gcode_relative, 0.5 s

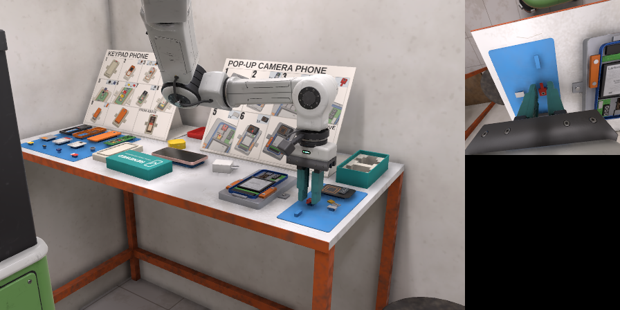R 560 -184 28, 0 0 -100, 3 100 0, 21. Base. Camera -297 -547 432, 79 52 -32, 55 -84 -1

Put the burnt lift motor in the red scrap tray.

G91 G1 X22.5 Y55.2 Z23.4 A0.0 B0.0 C0.0 S16.8
